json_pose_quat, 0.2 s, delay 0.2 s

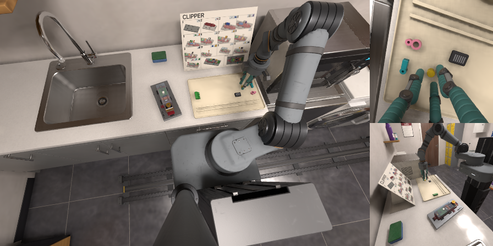R 468 -270 34, 0 0 -100, -87 50 0, 30. Base. Camera -5 161 767, 36 -5 -93, -15 -99 0
{"arm": {"position": [0.468, -0.270, 0.034], "rotation": [0.000, -0.501, 0.865, -0.001], "gripper": 0.030}, "base": [0.000, 0.000, 0.000]}

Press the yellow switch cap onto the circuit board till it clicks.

{"arm": {"position": [0.469, -0.270, 0.020], "gripper": 0.001}}
